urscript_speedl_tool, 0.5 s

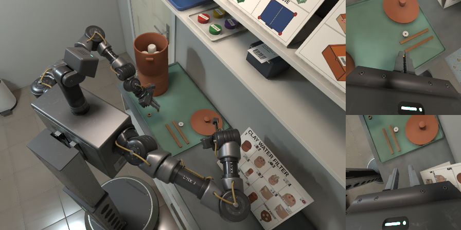R 178 1059 607, -17 87 47, 94 0 34, 26. L -78 1164 895, 63 77 -11, -18 1 -98, 4. Base. Camera 1317, 1 81 58, 100 -1 0

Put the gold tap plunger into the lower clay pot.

speedl(in_tool([0.000, 0.000, 0.000, 0.00, 0.00, 0.00]), a=5) # right
rq_move(194) # right
speedl(in_tool([-0.015, -0.088, -0.253, -0.15, -0.08, 0.14]), a=5) # left
rq_move(255) # left
set_base([0.000, 0.000, 0.000])
